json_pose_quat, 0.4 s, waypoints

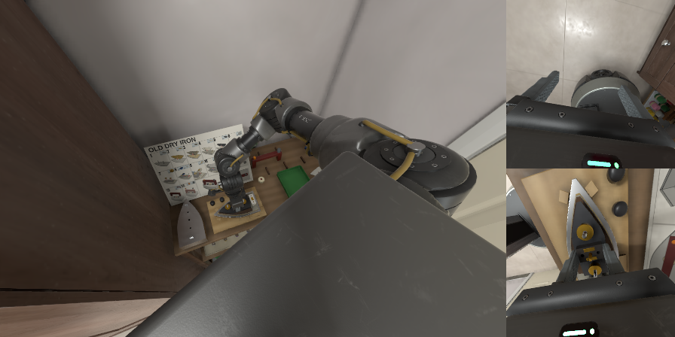R 408 -199 857, 0 0 -100, 94 -34 0, 43. L -57 452 570, 0 0 -100, 93 -36 0, 110. Base. Head -40 55. Camera 106 -46 1609, 44 -37 -82, -64 -77 0
{"right": {"position": [0.408, -0.199, 0.857], "rotation": [0.000, 0.817, 0.577, -0.001], "gripper": 0.043}, "left": {"position": [-0.057, 0.452, 0.570], "rotation": [0.001, 0.826, 0.564, 0.001], "gripper": 0.110}, "base": [0.000, 0.000, 0.000], "head": [-0.697, 0.959]}

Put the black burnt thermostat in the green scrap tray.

{"right": {"position": [0.407, -0.202, 0.898], "rotation": [0.000, 0.817, 0.576, 0.000], "gripper": 0.037}, "base": [0.000, 0.000, 0.001]}
